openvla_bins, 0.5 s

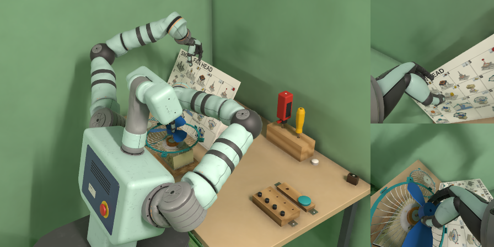R -54 13 1570, 7 84 54, -36 -49 80, 33, tips 12 16 104, 20 61 105, 5 63 105. L 40 -246 1675, 5 84 54, -61 45 -65, 28, tips 13 -11 104, 12 -68 105, 5 -37 62. Base. Camera 1006, -5 -84 -54

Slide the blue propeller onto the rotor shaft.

127 128 127 133 130 130 57 128 128 128 128 128 128 128 128 128 128 128 128 128 128 128 90 128 128 128 128 128 128 128 128 128 128 128 128
